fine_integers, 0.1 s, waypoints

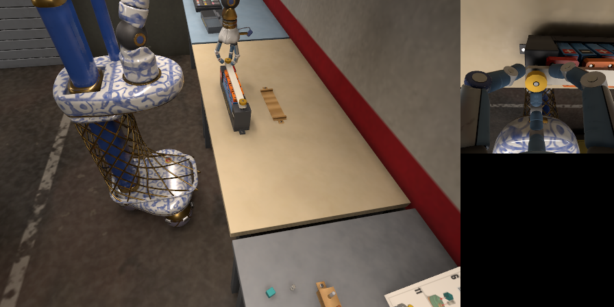R 440 51 989, 0 -1 -100, -47 -88 1, 38, tips 0 -26 146, 22 13 146, -25 13 147. Base. Camera 225 -1036 1607, 14 65 -75, 98 -18 3
44041,5074,98926,30372,-7500,54,3751,0,-2620,14645,2229,1299,14618,-2526,1269,14673,0,0,0

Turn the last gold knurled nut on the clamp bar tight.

44050,5024,98969,30694,5963,-14,4076,0,-2760,14645,2473,1431,14628,-2493,1370,14671,-10,-1,-2
